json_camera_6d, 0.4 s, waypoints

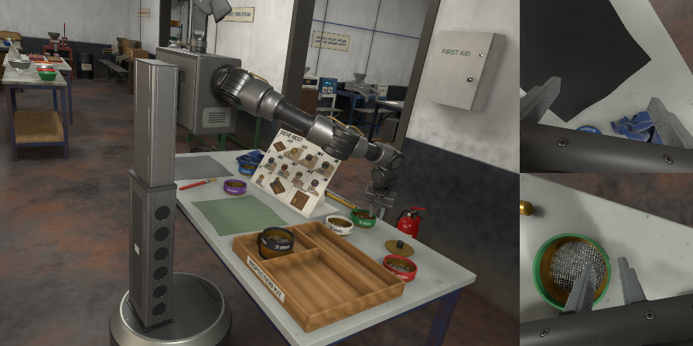R 467 169 1473, 4 79 61, 88 26 -40, 29. L -294 -254 1942, -12 94 33, 38 -27 88, 110. Base. Camera 654, 12 -93 -34
{"right": {"position": [0.467, 0.169, 1.473], "rotation": [0.474, -0.554, 0.684, 0.879, 0.259, -0.399], "gripper": 0.029}, "left": {"position": [-0.294, -0.254, 1.942], "rotation": [-0.917, -0.230, 0.327, 0.383, -0.266, 0.885], "gripper": 0.110}, "base": [0.000, 0.000, 0.000]}

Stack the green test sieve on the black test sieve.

{"right": {"position": [0.465, 0.190, 1.486], "rotation": [0.474, -0.555, 0.684, 0.880, 0.257, -0.401], "gripper": 0.029}, "left": {"position": [-0.294, -0.254, 1.942], "rotation": [-0.917, -0.230, 0.327, 0.383, -0.266, 0.885], "gripper": 0.110}, "base": [0.000, 0.000, 0.000]}
